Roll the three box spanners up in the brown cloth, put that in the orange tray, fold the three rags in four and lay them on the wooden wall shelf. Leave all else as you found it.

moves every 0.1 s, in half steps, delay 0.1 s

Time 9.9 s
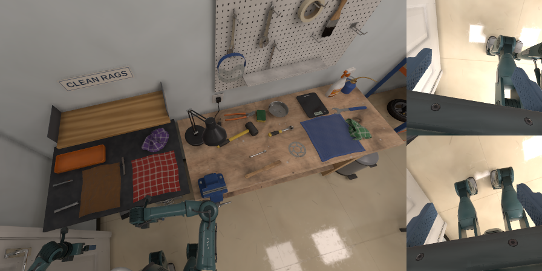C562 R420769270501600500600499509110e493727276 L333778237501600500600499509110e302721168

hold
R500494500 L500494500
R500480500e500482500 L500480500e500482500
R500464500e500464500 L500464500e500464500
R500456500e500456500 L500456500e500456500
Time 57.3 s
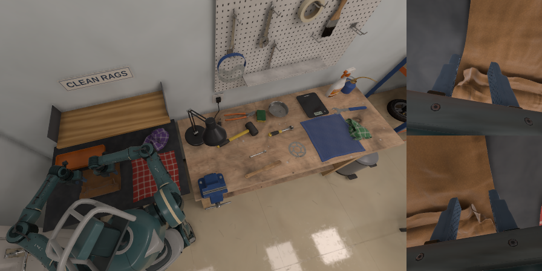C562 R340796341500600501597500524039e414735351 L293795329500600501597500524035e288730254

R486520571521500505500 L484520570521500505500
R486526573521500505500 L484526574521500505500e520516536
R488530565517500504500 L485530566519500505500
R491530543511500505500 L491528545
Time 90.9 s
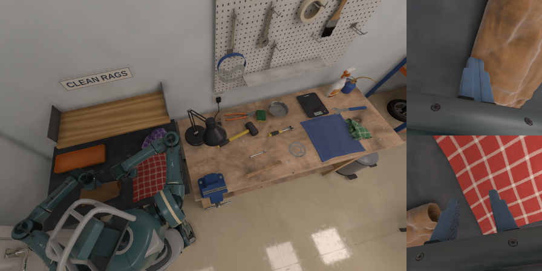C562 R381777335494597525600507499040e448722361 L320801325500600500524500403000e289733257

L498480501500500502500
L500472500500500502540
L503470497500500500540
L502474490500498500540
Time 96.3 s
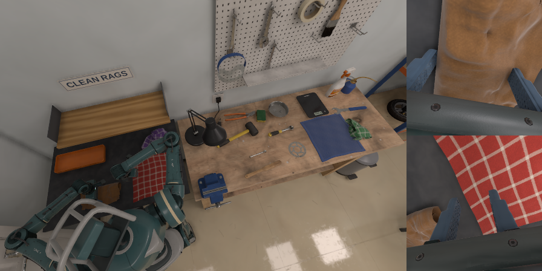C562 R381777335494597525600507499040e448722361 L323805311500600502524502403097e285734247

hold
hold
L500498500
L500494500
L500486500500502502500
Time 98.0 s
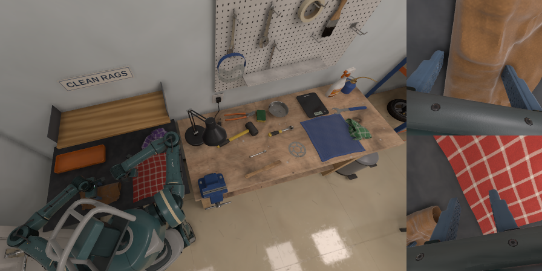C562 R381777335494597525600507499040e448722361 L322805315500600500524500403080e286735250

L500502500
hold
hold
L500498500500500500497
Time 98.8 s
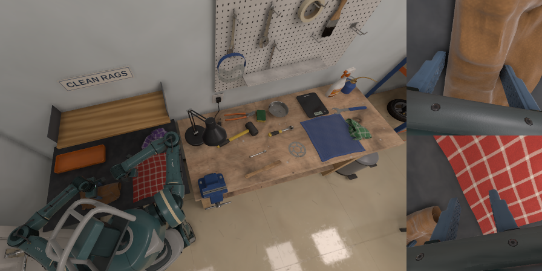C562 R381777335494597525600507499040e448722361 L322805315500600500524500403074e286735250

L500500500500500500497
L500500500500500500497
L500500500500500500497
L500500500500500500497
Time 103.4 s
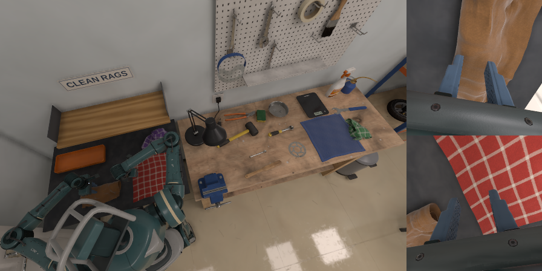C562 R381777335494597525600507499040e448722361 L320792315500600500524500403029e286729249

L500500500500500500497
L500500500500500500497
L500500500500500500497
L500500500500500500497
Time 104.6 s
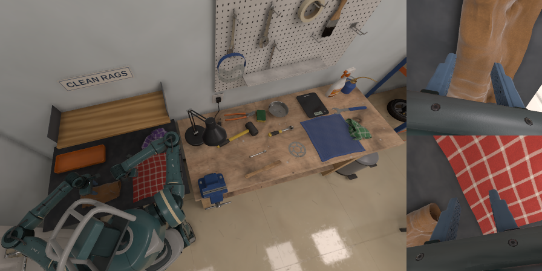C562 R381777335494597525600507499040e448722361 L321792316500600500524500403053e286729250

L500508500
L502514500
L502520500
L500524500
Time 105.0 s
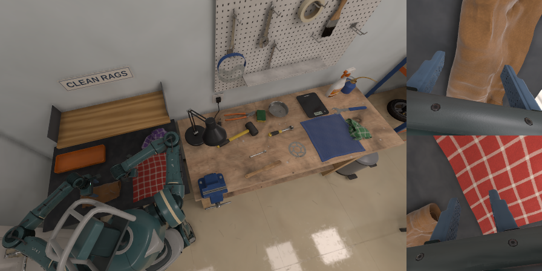C562 R381777335494597525600507499040e448722361 L321794316500600500524500403078e286730250

L500526498
L502528499
L502526500
L500526500
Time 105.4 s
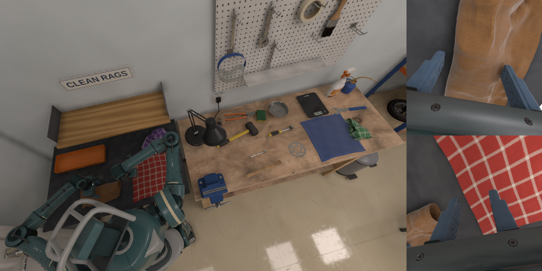C562 R381777335494597525600507499040e448722361 L322800316500600500524500403078e286732250

L500524500
L500518500
L500512500
L500506500
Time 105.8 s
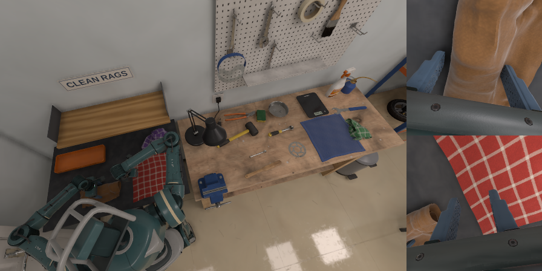C562 R381777335494597525600507499040e448722361 L322805316500600500524500403078e286735251

hold
hold
L500500502500498500492
L500502502500498500484
hold
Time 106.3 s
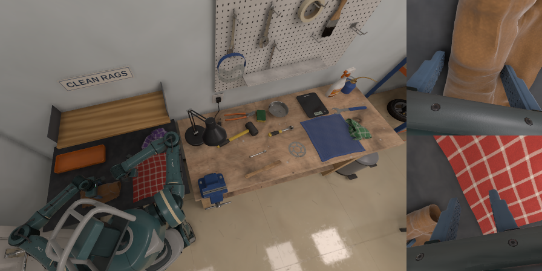C562 R381777335494597525600507499040e448722361 L322805316500600500524500403075e286735251

hold
hold
L500500500500500500490
L500500500500500500490
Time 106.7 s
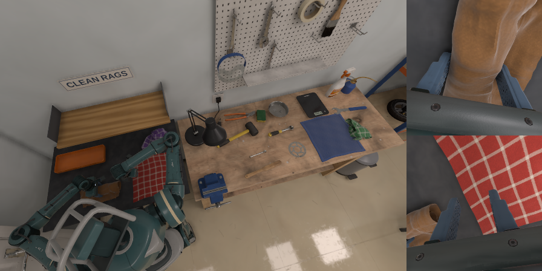C562 R381777335494597525600507499040e448722361 L322805316500600500525500403062e287735251

hold
hold
L500500502500500500493
hold
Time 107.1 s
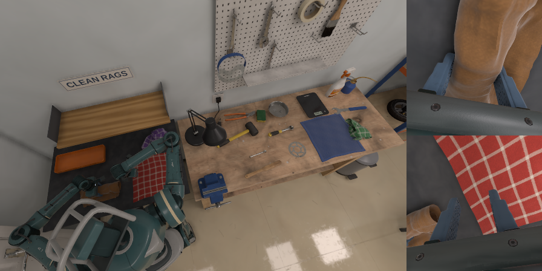C562 R381777335494597525600507499040e448722361 L322805316500600500525500403053e287735251

hold
L500500500500500500504
hold
hold
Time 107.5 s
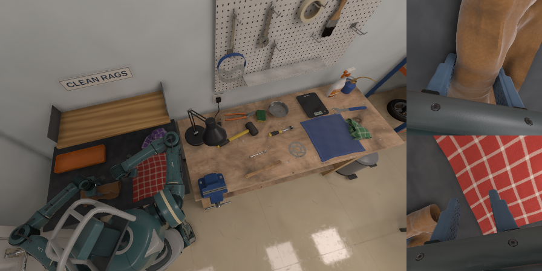C562 R381777335494597525600507499040e448722361 L322805316500600500525500403048e287735251

L500502500500500500490
hold
hold
hold
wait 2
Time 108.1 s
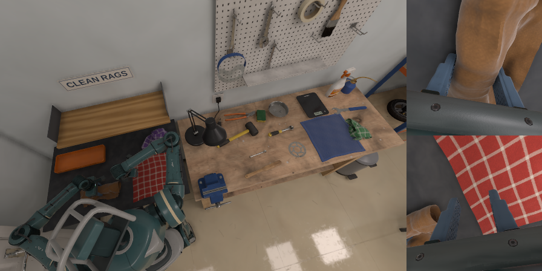C562 R381777335494597525600507499040e448722361 L322805316500600500525500403048e287735251

hold
hold
L500502500500500500490
hold
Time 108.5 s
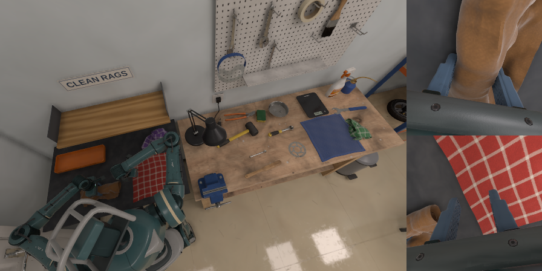C562 R381777335494597525600507499040e448722361 L322805316500600500525500403046e287735251

hold
hold
hold
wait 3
L500500500
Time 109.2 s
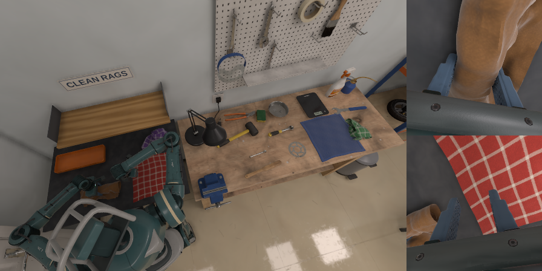C562 R381777335494597525600507499040e448722361 L322805316500600500525500403046e287735251

L500498500
L500494500
L500488500
L499486498500500500490
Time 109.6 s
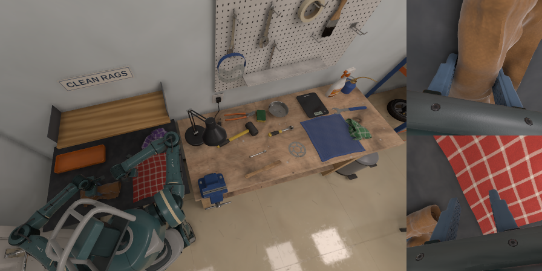C562 R381777335494597525600507499040e448722361 L322804316500600500525500403037e287735251

L498480500500500500490
L500480500500502500490
L500480502500502500490e500484502
L500478502500500500490
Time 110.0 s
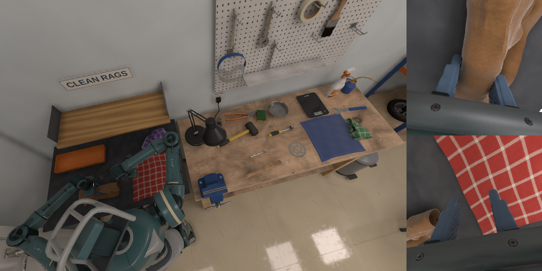C562 R381777335494597525600507499040e448722361 L322800316500600500524500403035e286732251

L500478502500500500490
L500478500
L500478500
L500480500
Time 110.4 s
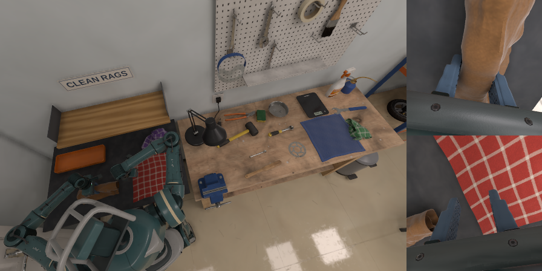C562 R381777335494597525600507499040e448722361 L321796316500600500524500403035e286731250

L500480500
L500480500
L500484500
L500488500
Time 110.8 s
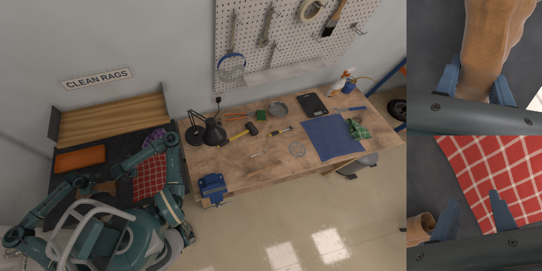C562 R381777335494597525600507499040e448722361 L321792316500600500524500403035e286729250

L500492500
hold
L500498500
hold
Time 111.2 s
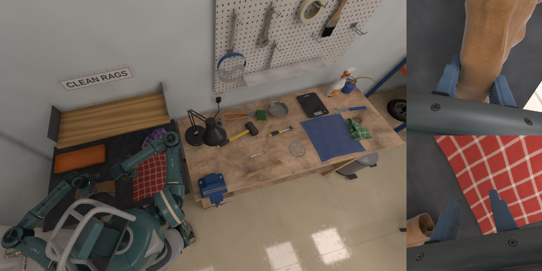C562 R381777335494597525600507499040e448722361 L321791316500600500524500403035e286728250

hold
L500498500
hold
L498496500500498500500
L496496501500492500500
L491492502502484500500
L487488501501476502500
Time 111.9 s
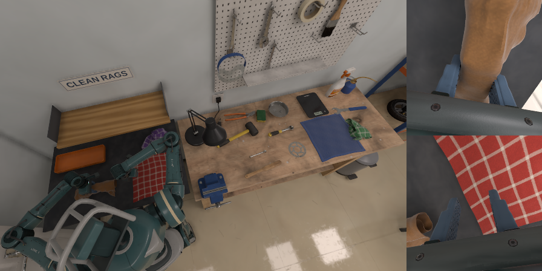C562 R381777335494597525600507499040e448722361 L320790316500600500528500404035e286728250

L485484500500470502500
L483484502500468500500
L481484501500468500500
L481484501500466500500e499490496
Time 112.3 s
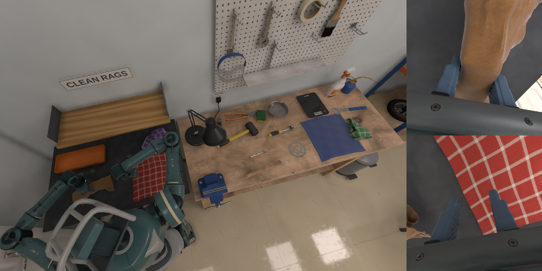C562 R381777335494597525600507499040e448722361 L317787317499600500548500413035e286727249

L485486502500466500500e499490496
L485492502502466500500e499492496
L483496502500466500500e499494496
L484496500500466500500
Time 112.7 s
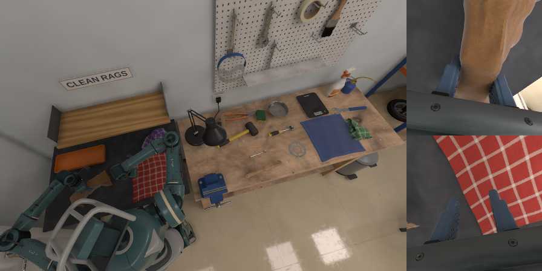C562 R381777335494597525600507499040e448722361 L313785317500600500572500430035e285725247

L485496500500466500500
L485496502502466500500
L485498502500468500500
L485498502500468500500
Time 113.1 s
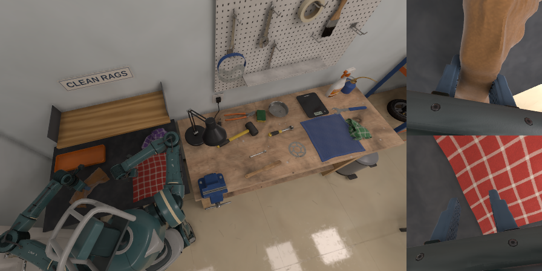C562 R381777335494597525600507499040e448722361 L309785318500600500587500451035e285725246

L485496500500466500500
L485496500500466500500
L485498500500466500500
L485498502502466500500
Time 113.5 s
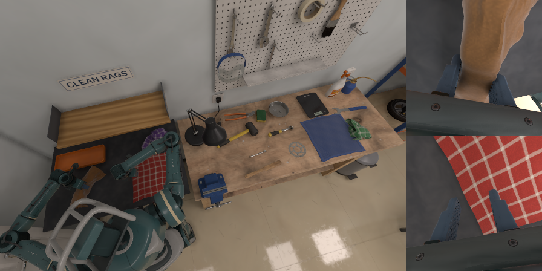C562 R381777335494597525600507499040e448722361 L307784318500600500596500472035e285726246

L485498502502466500500e499492496
L485496502500468500500
L485496502500468500500
L485498502500466500500
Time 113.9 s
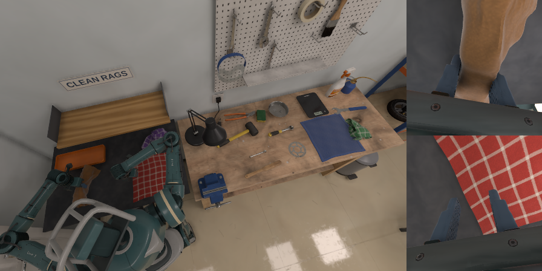C562 R381777335494597525600507499040e448722361 L303784318500600500600500497035e285725245

L484498500500466500500
L485496500500466500500
L485496502502466500500
L485496502502466500500
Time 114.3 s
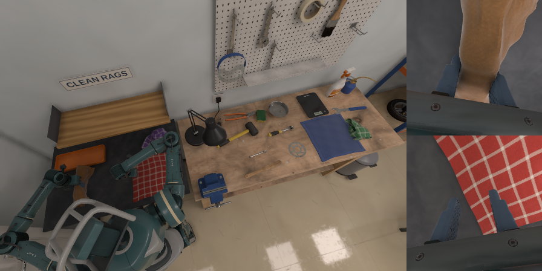C562 R381777335494597525600507499040e448722361 L300784319500600500597500523035e284725245

L485498502500468500500
L486500505500468500500
L487500509500466500500e503494505
L487500509500466502500e504494509
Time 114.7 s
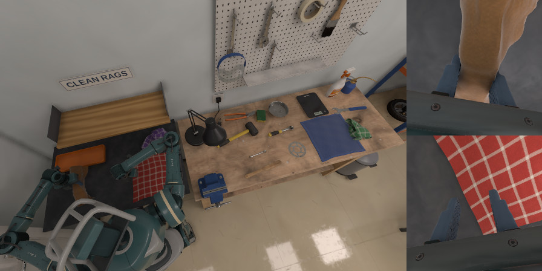C562 R381777335494597525600507499040e448722361 L296784320500600500588500547035e284726245

L487500511500466502500e504498509
L487502509500466500500e502502507
L487504509502466500500e502498507
L487502509502468500500
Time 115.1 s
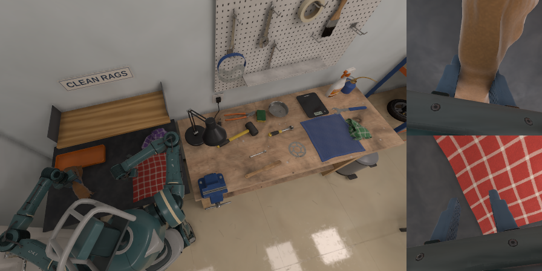C562 R381777335494597525600507499040e448722361 L294785322500600500573500568035e285725247

L487500511500468500500
L487502511500466500500
L487502509502466500500
L487502509502466500500
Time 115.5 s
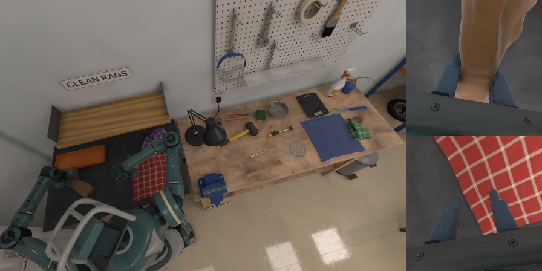C562 R381777335494597525600507499040e448722361 L290786325500600500551500586035e286725249

L489502510500466500500
L487502511500468500500
L487500511500468500500
L487500509502466500500
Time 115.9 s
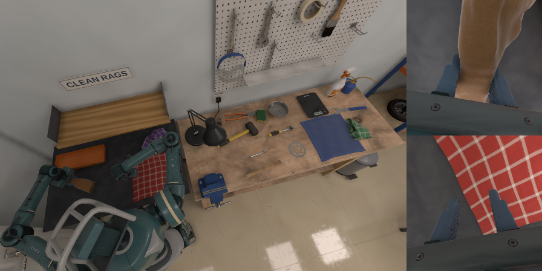C562 R381777335494597525600507499040e448722361 L288786327500600500531500595035e287726251

L487502509502466500500
L487502509500466500500e505496512
L486504513500466500500e508494518
L484506521501468502500
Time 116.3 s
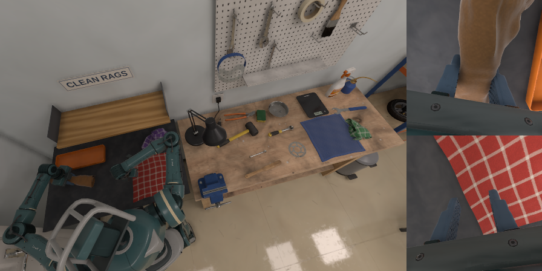C562 R381776335494597525600507499040e448722361 L285787329500600500505500600034e288726253

L484514531501470502500
L484520541500470500500
L486518540500476500500
L491514529501484502500
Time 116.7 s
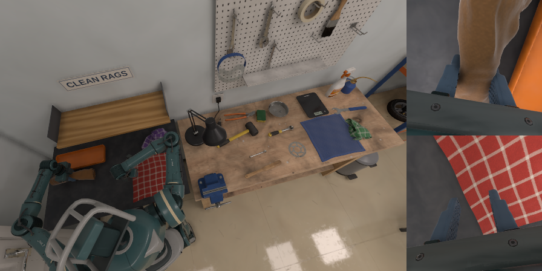C562 R381777335494597525600507499040e448722361 L281791337500600500480500598034e293729263

L496506516501492502500
L499500506500496500500
L500498502
hold
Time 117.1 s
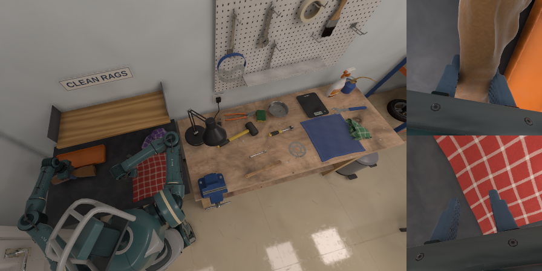C562 R381777335494597525600507499040e448722361 L281792340500600500476500597034e295730266

hold
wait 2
L499500504500500498500
L497502505501500494500
L498502508502500492500
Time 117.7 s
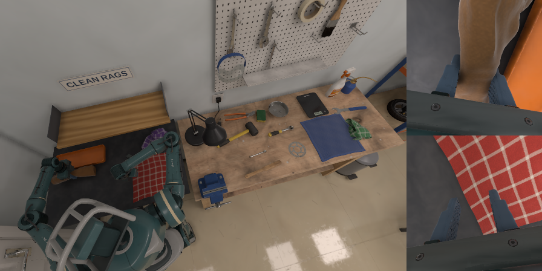C562 R381777335494597525600507499040e448722361 L280793340501600500476500597034e295731267

L498502510502500492500
L497502512501500494500
L496502509501500494500
L498502510503500495500
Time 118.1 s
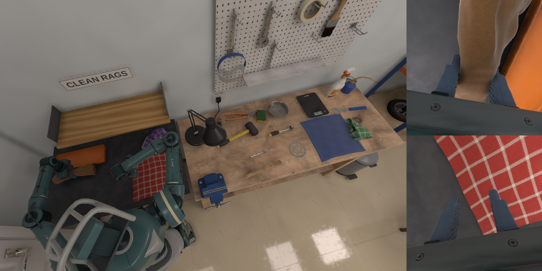C562 R381777335494597525600507499040e448722361 L280794342506600501476500597034e297732269

L498500510503500495500
L497500512503500497500
L497500512504500501500
L497500512504500501500
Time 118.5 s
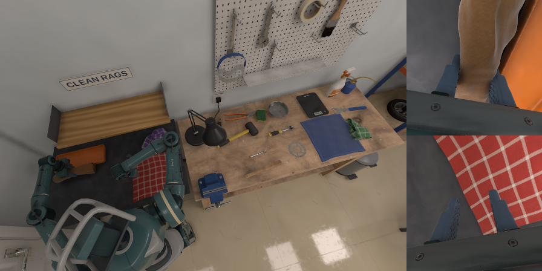C562 R381777335494597525600507499040e448722361 L279794345510599504476499597034e300734272

L495498511504498501500
L497498512504498501500
L497498512506500501500
L497498512506500501500
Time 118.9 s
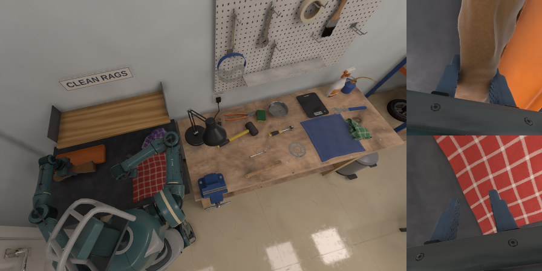C562 R381777335494597525600507499040e448722361 L278794347509599506476496597034e301734273

L495498511506500501500
L497498512504500501500
L497498512504498501500
L497498514506498501500
